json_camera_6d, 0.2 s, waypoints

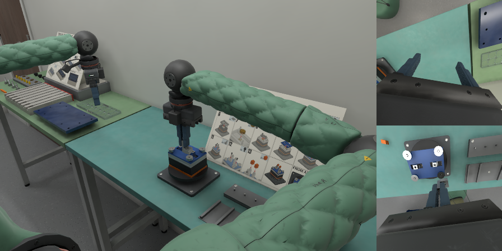R -12 50 917, 5 89 45, 80 23 -55, 6. L -356 -108 1170, 5 89 46, -29 -43 86, 88. Camera 1487, -5 -89 -46
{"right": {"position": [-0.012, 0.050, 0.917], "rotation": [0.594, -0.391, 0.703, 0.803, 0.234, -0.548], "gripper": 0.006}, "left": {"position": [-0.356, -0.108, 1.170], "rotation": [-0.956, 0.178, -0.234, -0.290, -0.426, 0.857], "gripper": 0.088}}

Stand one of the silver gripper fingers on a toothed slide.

{"right": {"position": [-0.006, 0.024, 0.935], "rotation": [0.658, -0.381, 0.649, 0.751, 0.270, -0.603], "gripper": 0.000}, "left": {"position": [-0.356, -0.108, 1.169], "rotation": [-0.956, 0.178, -0.234, -0.290, -0.426, 0.857], "gripper": 0.088}}
